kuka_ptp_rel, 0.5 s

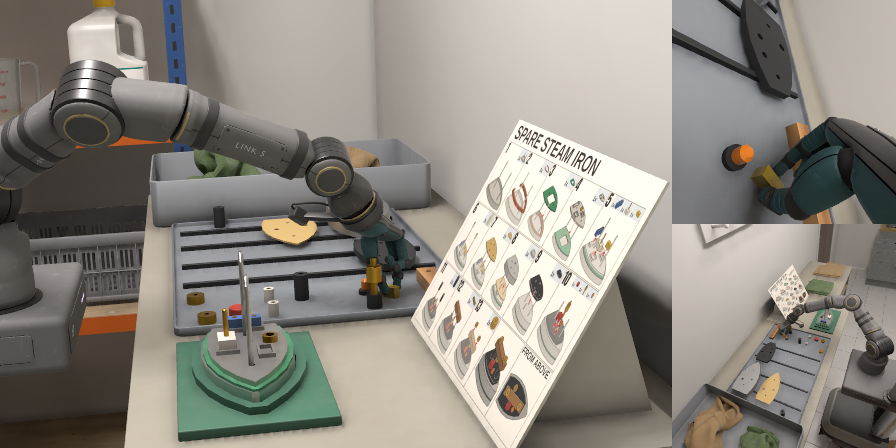R joints 45 56 50 78 -20 32 -52, 627 -58 23, 12 -13 -98, 74 68 0, 7, tips 13 25 104, 13 52 105, 5 36 63. Torso joints 464. Base. Camera 355 -1471 467, 13 96 -24, 99 -15 -4

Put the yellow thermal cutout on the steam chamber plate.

GRIP(0.0)
SET_thumb({thumb_x 0.1, thumb_y 4.1, thumb_z 0.0})
SET_index({index_x -0.1, index_y -4.2, index_z -0.5})
